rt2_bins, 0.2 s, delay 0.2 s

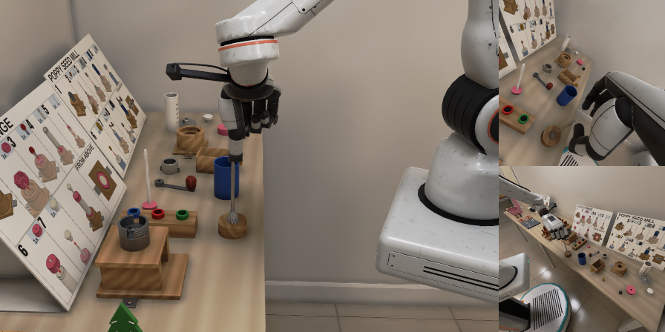R 483 98 184, 2 -7 -100, 38 -92 7, 20, tips 24 38 155, 24 96 157, 9 62 106, -14 57 94, -30 56 85. Base. Camera 105 914 606, 35 -82 -45, -91 -40 2

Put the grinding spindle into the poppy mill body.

0 129 129 112 129 128 128 234 128 130 128 128 126 128 128 128 128 128 128 128 128 128 128 128 128 128
